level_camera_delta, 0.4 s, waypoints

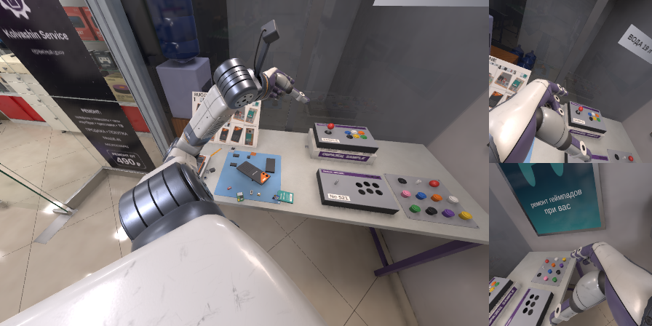R 475 255 65, 18 57 80, 98 -7 -18, 96, tips 15 -12 123, 21 106 124, 4 106 125, -13 107 122, -28 104 102. L 151 190 471, 90 41 13, 13 5 -99, 72, tips 15 12 123, 15 -105 124, 6 -43 78, -10 -40 69, -21 -39 64. Base. Head 57 46. Camera 671, 0 72 69, 100 0 0

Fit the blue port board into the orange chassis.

R500500500 L502506500500502501491t500491502i500515502m500500497r500500496l500499496
